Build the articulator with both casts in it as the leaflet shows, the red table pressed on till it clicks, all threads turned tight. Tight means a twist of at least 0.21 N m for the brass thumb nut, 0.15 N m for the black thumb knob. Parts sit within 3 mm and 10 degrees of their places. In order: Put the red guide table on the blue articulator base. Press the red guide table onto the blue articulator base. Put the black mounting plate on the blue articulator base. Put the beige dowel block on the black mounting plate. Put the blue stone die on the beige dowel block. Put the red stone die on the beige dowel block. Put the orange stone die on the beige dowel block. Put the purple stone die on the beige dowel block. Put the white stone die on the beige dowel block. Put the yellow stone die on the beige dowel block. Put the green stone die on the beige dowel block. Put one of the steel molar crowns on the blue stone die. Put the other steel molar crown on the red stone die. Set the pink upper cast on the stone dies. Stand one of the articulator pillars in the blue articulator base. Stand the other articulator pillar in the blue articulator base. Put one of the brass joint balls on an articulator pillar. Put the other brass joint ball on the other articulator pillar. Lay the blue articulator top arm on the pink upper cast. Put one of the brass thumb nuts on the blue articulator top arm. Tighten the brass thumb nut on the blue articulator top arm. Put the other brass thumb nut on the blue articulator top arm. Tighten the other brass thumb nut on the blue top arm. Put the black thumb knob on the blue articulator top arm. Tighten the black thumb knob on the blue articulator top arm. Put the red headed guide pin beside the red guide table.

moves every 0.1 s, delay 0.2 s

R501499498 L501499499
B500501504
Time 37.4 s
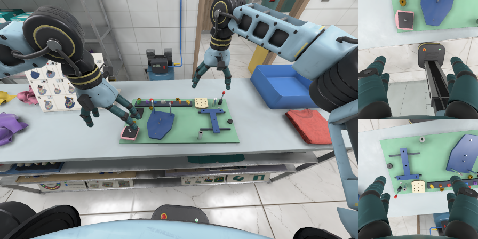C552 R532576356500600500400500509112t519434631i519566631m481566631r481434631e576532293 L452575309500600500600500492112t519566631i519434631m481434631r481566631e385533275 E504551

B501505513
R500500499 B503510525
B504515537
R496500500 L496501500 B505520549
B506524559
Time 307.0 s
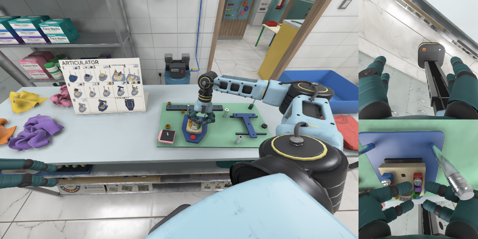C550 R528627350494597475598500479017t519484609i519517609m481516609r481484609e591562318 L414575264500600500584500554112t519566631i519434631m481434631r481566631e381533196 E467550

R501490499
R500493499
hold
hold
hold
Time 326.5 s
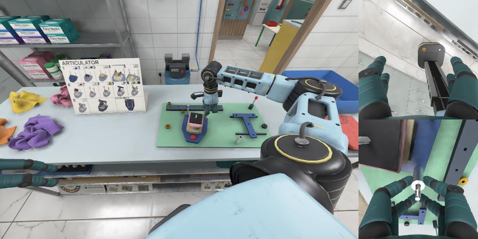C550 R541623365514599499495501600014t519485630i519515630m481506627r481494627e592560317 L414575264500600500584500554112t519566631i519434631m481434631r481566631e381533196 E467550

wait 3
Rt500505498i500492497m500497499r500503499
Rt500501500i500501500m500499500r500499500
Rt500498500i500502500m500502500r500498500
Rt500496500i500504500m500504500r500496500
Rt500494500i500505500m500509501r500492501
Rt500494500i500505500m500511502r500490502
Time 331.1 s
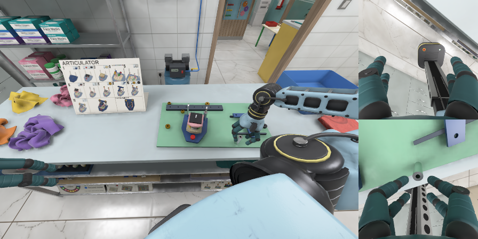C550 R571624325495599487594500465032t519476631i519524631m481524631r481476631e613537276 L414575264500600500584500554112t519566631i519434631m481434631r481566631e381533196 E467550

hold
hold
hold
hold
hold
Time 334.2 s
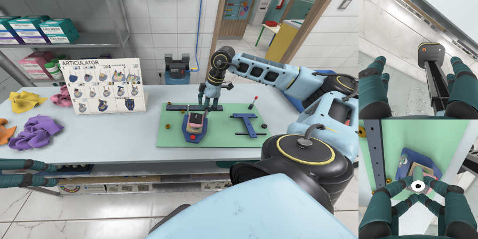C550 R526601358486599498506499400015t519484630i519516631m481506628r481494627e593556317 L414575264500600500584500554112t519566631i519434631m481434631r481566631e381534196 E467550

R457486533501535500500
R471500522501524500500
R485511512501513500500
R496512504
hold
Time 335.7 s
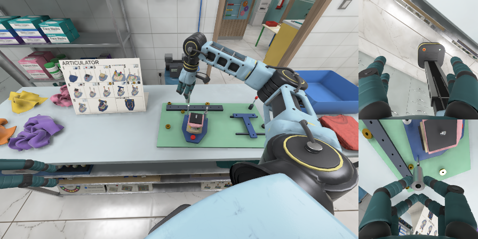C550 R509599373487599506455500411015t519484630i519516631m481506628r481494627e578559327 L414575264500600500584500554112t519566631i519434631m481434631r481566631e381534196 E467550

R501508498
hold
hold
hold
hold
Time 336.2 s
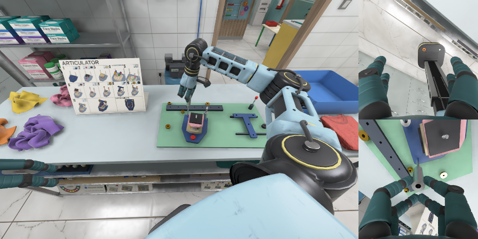C550 R509602372487599506455500411015t519484630i519516631m481506628r481494627e579560326 L414575264500600500584500554112t519566631i519434631m481434631r481566631e381534196 E467550

hold
R500508499
R500518499
R500532499
R501541499
R501546499
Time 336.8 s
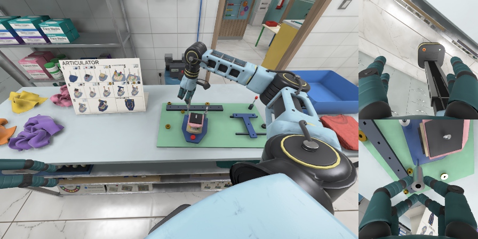C550 R509608372487599506455499411015t519484630i519516631m481506628r481494627e579561326 L414575264500600500584500554112t519566631i519434631m481434631r481566631e381534196 E467550

R501544499
R500534499
R500523499
R500512498
hold
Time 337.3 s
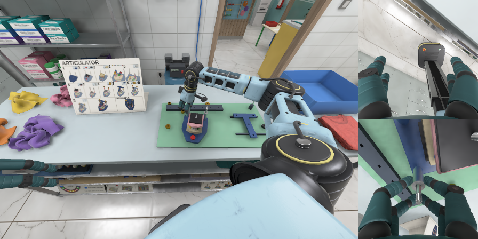C550 R509625372487599506455499411015t519484630i519516631m481506628r481494627e579566325 L414575264500600500584500554112t519566631i519434631m481434631r481566631e381534196 E467550

hold
hold
hold
Rt500505499i500492497m500497499r500503499
Rt500499500i500501500m500501500r500501500
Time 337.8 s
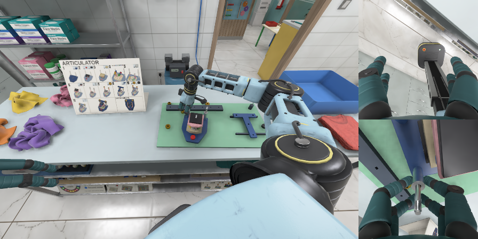C550 R509626372487599506455500411015t519484630i519516631m481506628r481494627e579566325 L414576264500600500584500554112t519566631i519434631m481434631r481566631e381534196 E467550

Rt500498500i500502500m500502500r500498500
Rt500496500i500504500m500504500r500496500
Rt500496500i500504500m500504500r500495500
hold
Rm500508502r500492502
Ri500502500m500509502r500491502
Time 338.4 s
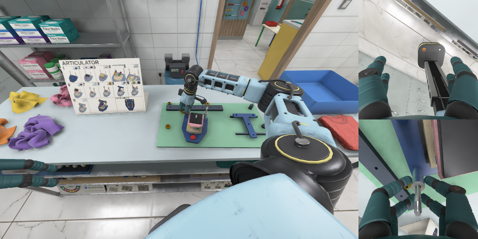C550 R509626372487599506455499411024t519480631i519520631m481510628r481490628e579566325 L414575264500600500584500554112t519566631i519434631m481434631r481566631e381534196 E467550

R501495499t500499500m500509502r500491502
R500488500m500506502r500494502
R500482500m500504501r500496501
R500478499
R501481499
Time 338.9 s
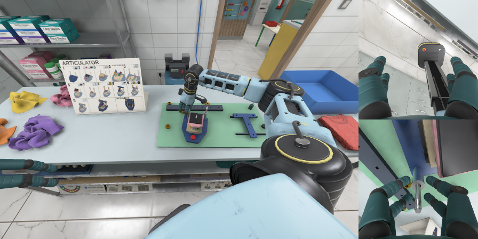C550 R509624372487599506455499411028t519478631i519522631m481520630r481480630e579565325 L414575264500600500584500554112t519566631i519434631m481434631r481566631e381534196 E467550

R500488499
hold
R500498499
hold
hold
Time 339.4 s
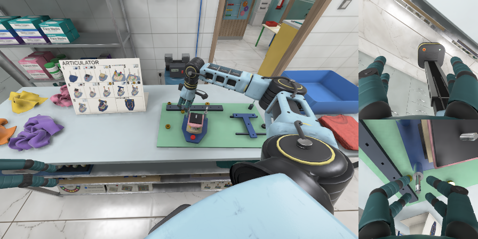C550 R509618372487599506455500411028t519478631i519522631m481522631r481479631e579564325 L414575264500600500584500554112t519566631i519434631m481434631r481566631e381534196 E467550

R497495503500505501500t500496500i500504500m500504500r500496500
R492493510501511502500
R481499524503524504500i500503500
R471509537505536506500
R462517548508547507500
R459521552510553506500e444511514
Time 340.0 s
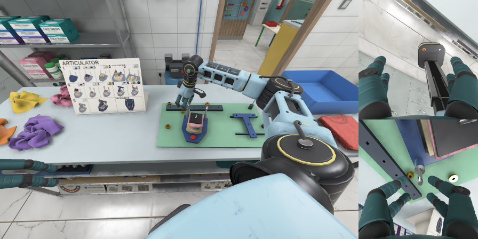C550 R505617378486598510440499420035t519474631i519525631m481525631r481475631e573566328 L414575264500600500584500554112t519566631i519434631m481434631r481566631e381534196 E467550

R459521551511554505500
R461519546512550504500
R471518533510538502500
R481516520508524501500
R492511509505512500500
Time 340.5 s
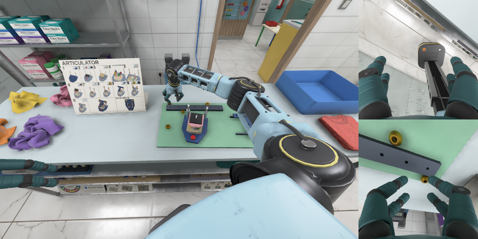C550 R489626400494595530402500482035t519474631i519525631m481526631r481475631e548570332 L414576264500600500584500554112t519566631i519434631m481434631r481566631e382533196 E467550

hold
hold
hold
hold
hold
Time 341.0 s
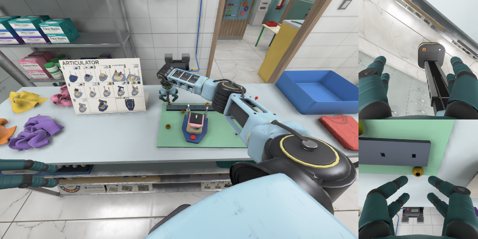C550 R486630404499593536400500497035t519474631i519525631m481526631r481475631e542571332 L414576264500600500584500554112t519566631i519434631m481434631r481566631e382534196 E467550

hold
R501500499
hold
hold
R501499499
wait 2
R501505499
R501511499
R501515498
R501515498
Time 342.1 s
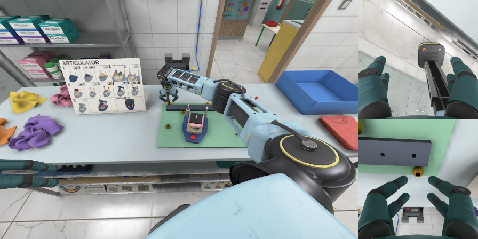C550 R486631404499593536400500497035t519474631i519525631m481526631r481475631e542571332 L414576264500600500584500554112t519566631i519434631m481434631r481566631e382534196 E467550

R501510499
R501505499
hold
hold
hold
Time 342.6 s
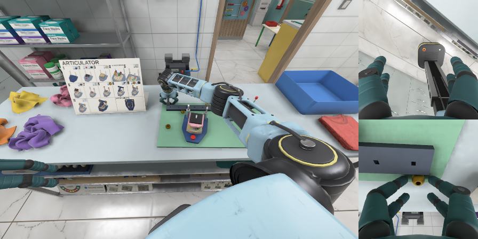C550 R486636404499593536400500497035t519474631i519525631m481526631r481475631e541573331 L414576264500600500584500554112t519566631i519434631m481434631r481566631e382534196 E467550

Rt500511500i500489500m500489500r500511500
hold
Rt500511500i500489500m500489500r500511500
Rt500501499i500496499m500497499r500503499
Rt500504498i500491497m500495498r500505498
Rt500506497i500487494m500492496r500508496
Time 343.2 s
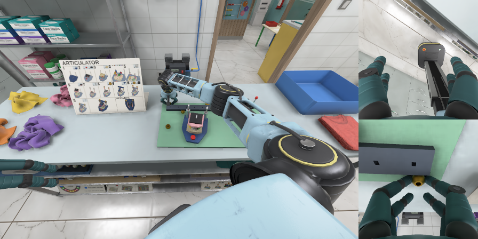C550 R486636404499593536400500497021t519482632i519519632m481515631r481485631e541573331 L414576264500600500584500554112t519566631i519434631m481434631r481566631e382534196 E467550

Ri500488495
Rt500509497i500487495m500492497r500507497
Rt500510497r500504499
hold
hold
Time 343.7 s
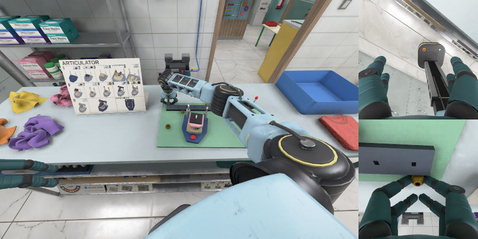C550 R486636404499593536400500497019t519482631i519517631m481507627r481493627e541573331 L414576264500600500584500554112t519566631i519434631m481434631r481566631e382534196 E467550

R503491497
R507482495
R520474487
R534471479
R548468471
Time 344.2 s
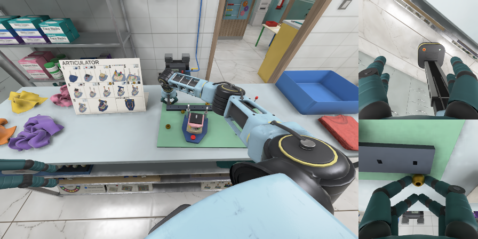C550 R488633403499593536400500497019t519483631i519518631m481507627r481493627e547572332 L414576264500600500584500554112t519566631i519434631m481434631r481566631e382534195 E467550

R556466466
R559464463499499500500
R560464462
R559464462
R559464463
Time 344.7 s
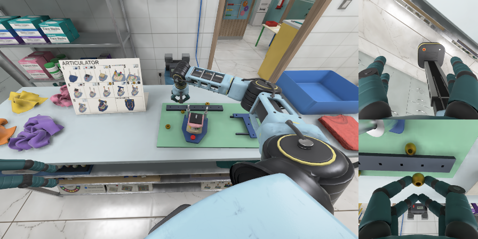C550 R508619390498593537400499496019t519483631i519518631m481507627r481493627e576566326 L414576264500600500584500554112t519566631i519434631m481434631r481566631e381534196 E467550

R557465464
R552468467499499499500
R540480475
R527492483
R514499491
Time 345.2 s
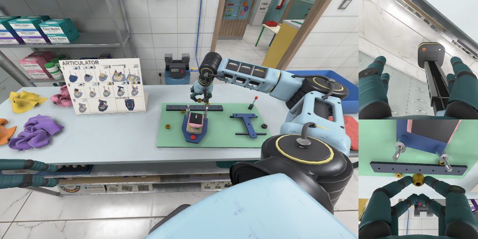C550 R531604375498593537400500495019t519483631i519518631m481507627r481493627e598554312 L414576264500600500584500554112t519566631i519434631m481434631r481566631e381534196 E467550

R506501496
R502500498
hold
hold
hold
